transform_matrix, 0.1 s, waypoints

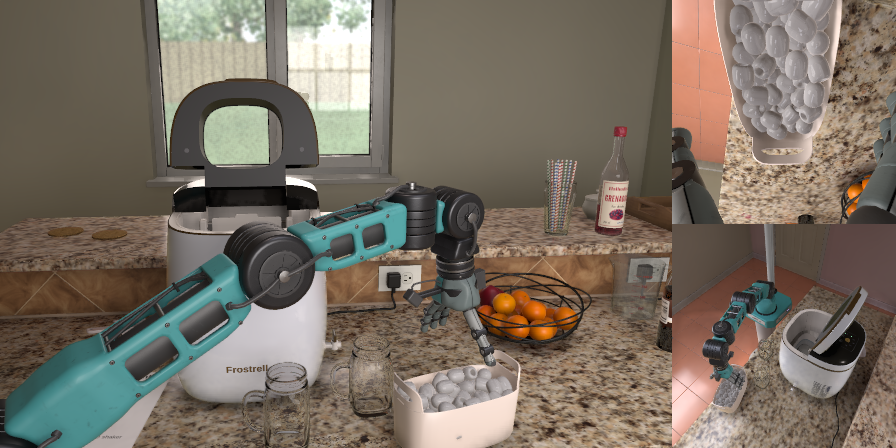R 286 -615 171, 5 -12 -99, 93 38 0, 106, tips 0 -75 115, 19 74 117, 0 74 116, -19 73 116. Camera -582 -349 600, 97 -7 -25, -7 -100 0
matrix: -0.373 0.927 0.051 0.286 0.919 0.376 -0.120 -0.615 -0.130 0.003 -0.991 0.171; gripper: 0.106; thumb: 0.000 -0.075 0.115; index: 0.019 0.074 0.117; middle: 0.000 0.074 0.116; ring: -0.019 0.073 0.116

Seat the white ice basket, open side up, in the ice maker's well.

matrix: -0.369 0.928 0.051 0.286 0.920 0.373 -0.119 -0.615 -0.130 0.003 -0.992 0.171; thumb: 0.000 -0.075 0.114
